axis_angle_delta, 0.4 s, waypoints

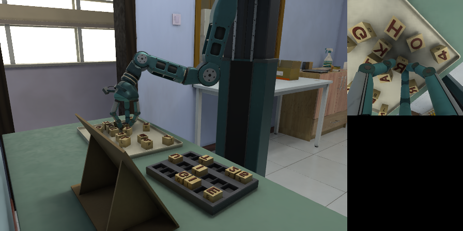R 397 -209 35, 0 0 -100, -100 8 0, 19, tips 0 -32 153, 9 5 153, -9 5 152. Base. Camera 960 600 332, -69 -68 -27, -70 71 1

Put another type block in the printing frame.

position: 0.3 0.7 3.5; rotation: -0.02 0.00 1.00 1.8; gripper: 0.4; thumb: 0.0 1.4 -0.4; index: -0.7 -0.5 -0.4; middle: 0.7 -0.4 -0.3
base: 0.0 0.0 0.0
